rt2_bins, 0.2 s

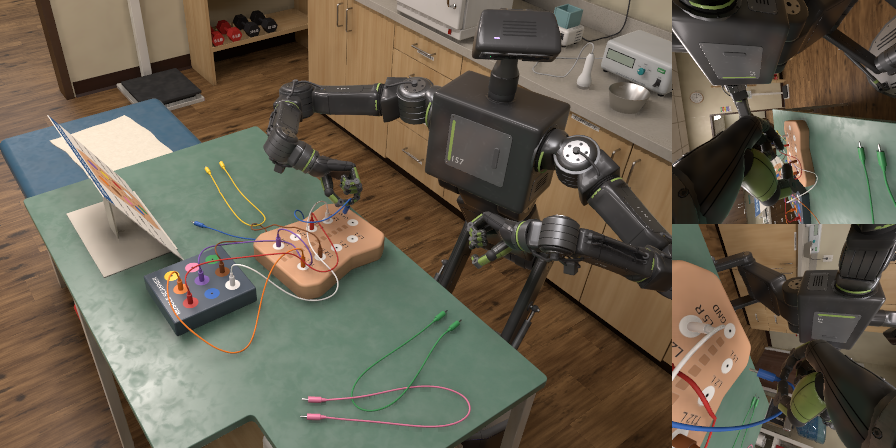R 360 -167 1058, 18 74 -64, -97 25 2, 0, tips 19 39 106, 21 52 109, 7 44 66, -10 41 59, -21 41 54. L 365 146 1088, 44 -59 -68, 80 60 -1, 12, tips 18 -28 106, 18 -66 107, 7 -44 74, -10 -41 66, -21 -39 60. Base. Camera 1345 589 1989, -60 -50 -62, -64 77 1

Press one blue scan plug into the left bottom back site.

0 121 141 116 135 126 163 255 128 128 128 128 128 128 128 128 127 128 128 128 128 128 127 128 128 128 128 128 128 223 128 128 128 128 128 128 128 128 128 128 128 128 128 128 128 128 128 128
